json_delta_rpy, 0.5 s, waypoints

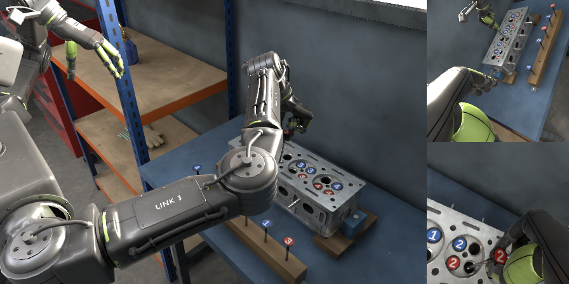R 635 -143 191, -17 -3 -99, 96 -21 -16, 0, tips 15 35 123, 17 53 125, 6 45 65, -10 42 58, -21 41 52. L 294 190 372, -1 -1 -100, -77 63 0, 96, tips 15 12 123, 21 -106 124, 4 -106 125, -13 -107 122, -28 -104 102. Base. Camera 75 -607 718, 46 66 -60, 79 -61 -6

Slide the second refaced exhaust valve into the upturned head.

{"right": {"position": {"x": -0.6, "y": 0.0, "z": -3.3}, "thumb": {"thumb_x": 0.7, "thumb_y": 5.4, "thumb_z": -1.5}, "index": {"index_x": 0.9, "index_y": -4.4, "index_z": -1.6}, "middle": {"middle_x": 0.0, "middle_y": -0.5, "middle_z": 0.1}, "ring": {"ring_x": 0.7, "ring_y": -0.6, "ring_z": 0.4}, "little": {"little_x": 0.4, "little_y": 0.0, "little_z": -0.1}}, "left": {"position": {"x": -0.2, "y": 0.0, "z": 0.0}}, "base": {"forward": 0.0, "left": 0.1, "turn_left": 0.0}}
